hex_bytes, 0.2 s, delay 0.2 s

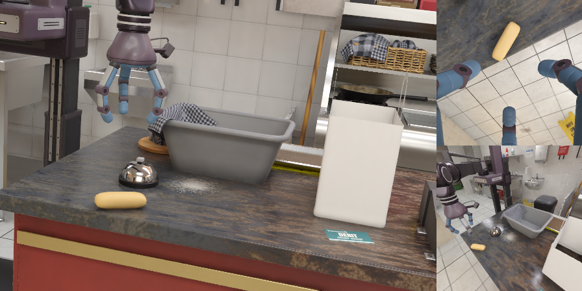R -145 223 1050, 0 100 0, 33 0 -94, 73, tips 0 -45 147, 39 22 147, -38 22 147. Camera 1335, 3 25 97, 99 -11 0

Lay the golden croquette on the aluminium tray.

8018019008008008007C1800800800800800800800800800
